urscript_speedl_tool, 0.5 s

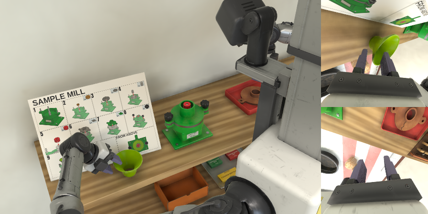R 327 776 1105, 0 100 0, 57 0 82, 46. L -210 953 852, 56 79 26, 71 -62 33, 36. Base. Camera 1026, -3 64 77, 100 5 0

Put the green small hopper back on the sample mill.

speedl(in_tool([0.000, 0.000, 0.000, 0.00, 0.00, 0.00]), a=5) # right
rq_move(129) # right
speedl(in_tool([0.001, 0.001, 0.031, 0.00, 0.00, 0.00]), a=5) # left
rq_move(157) # left
set_base([0.000, 0.000, 0.000])
